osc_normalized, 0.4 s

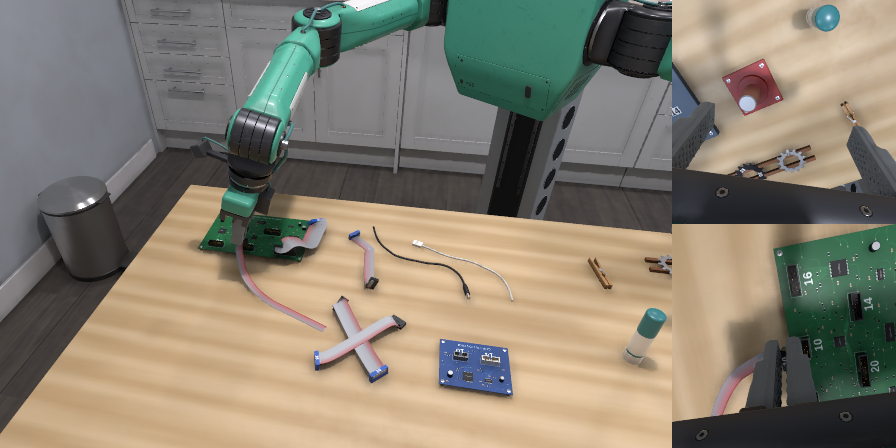R 817 -100 55, 14 -22 -97, -83 -56 1, 5. L 464 522 188, 0 0 -100, 0 -100 0, 110. Camera 1176 503 603, -56 -56 -61, -70 71 -1

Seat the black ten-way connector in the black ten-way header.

[-0.001, -0.001, -0.026, 0.000, 0.000, 0.000, 1.00, 0.000, 0.000, 0.000, 0.000, 0.000, 0.000, -1.00]
